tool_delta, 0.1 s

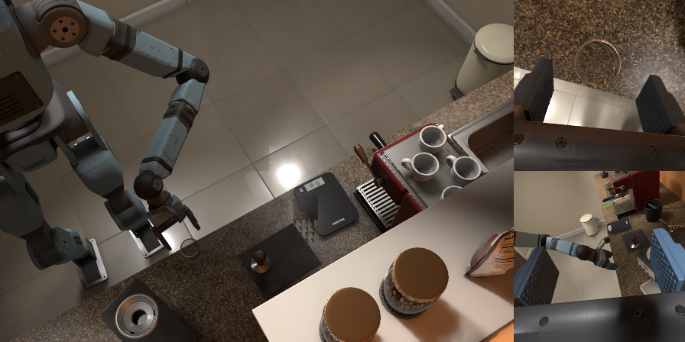R -629 860 262, 90 7 42, 41 15 -90, 94. L -289 1329 505, 39 77 -51, -79 0 -61, 85. Camera 1435, -5 88 46, 100 6 0

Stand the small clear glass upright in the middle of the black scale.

R500500500 L498499507500500500500
